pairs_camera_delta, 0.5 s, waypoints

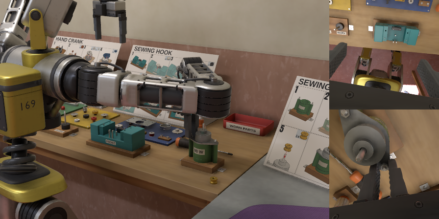R 84 73 1422, 1 95 31, -80 19 -57, 15. L -182 -241 1525, 0 95 31, 75 20 -63, 110. Base. Camera 608, 0 -95 -31

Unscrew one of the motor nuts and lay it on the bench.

R: position x=+0 y=+0 z=+0 rotation rx=-0.1 ry=-6.0 rz=-1.9 grip=-15 | L: position x=+0 y=+0 z=+0 | base forward=+0 left=+0 turn_left=+0.0
